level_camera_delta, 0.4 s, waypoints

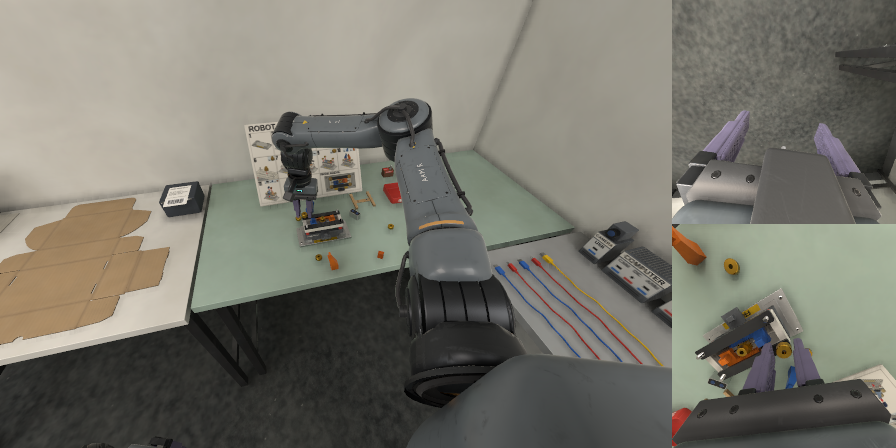R -105 555 631, 0 100 0, -100 0 7, 28. L -321 671 1, 0 100 0, 10 0 99, 94. Base. Head -84 44. Camera 1446, 0 69 72, 100 0 0

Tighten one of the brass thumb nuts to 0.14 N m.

R500500500500487500507 L500500500
